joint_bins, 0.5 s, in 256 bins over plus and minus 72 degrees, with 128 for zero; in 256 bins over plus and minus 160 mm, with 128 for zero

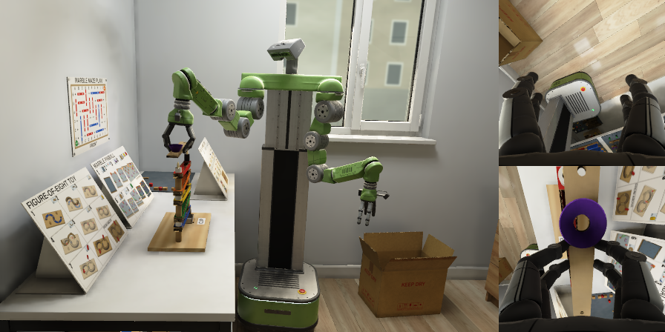R joints 20 59 50 10 61 -154 125, 636 -414 1102, 5 -8 -100, 14 -99 9, 34, tips 18 -25 146, 18 26 146, -18 25 146, -18 -26 146. L joints 51 -22 19 116 118 150 -136, 246 398 740, 0 0 -100, 91 -41 0, 126, tips 18 74 147, 18 -74 147, -18 -74 147, -18 74 147. Torso joints 642. Base. Camera 1960 -26 1350, -97 -9 -22, -10 99 4

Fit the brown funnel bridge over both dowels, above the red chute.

125 130 125 127 125 131 130 38 128 128 128 128 128 128 128 128 128 128 128 128 128 128 128 128 128 128 128 255 128 128 128 128 128 128 128 128 128 128 128 128 128 128 128 128
